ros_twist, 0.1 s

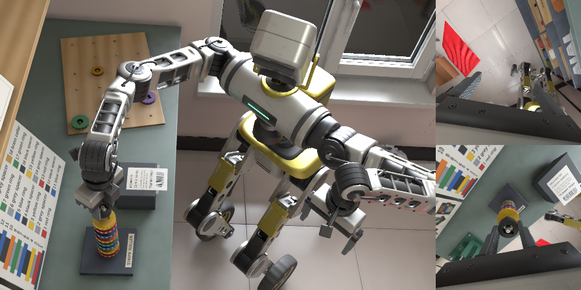R 572 -80 233, 0 0 -100, -98 -20 0, 39. L 260 338 285, 0 0 -100, 0 -100 0, 110. Base. Camera 917 488 1323, -50 -37 -78, -69 72 9

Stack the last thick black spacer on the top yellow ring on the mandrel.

right_twist: {linear: {x: 0.000, y: 0.000, z: -0.051}, angular: {x: 0.00, y: 0.00, z: 0.00}}
right_gripper: {position: 0.000}
left_twist: {linear: {x: 0.000, y: 0.000, z: 0.000}, angular: {x: 0.00, y: 0.00, z: 0.00}}
left_gripper: {position: 0.110}
cmd_vel: {linear: {x: 0.000, y: 0.000}, angular: {z: 0.00}}
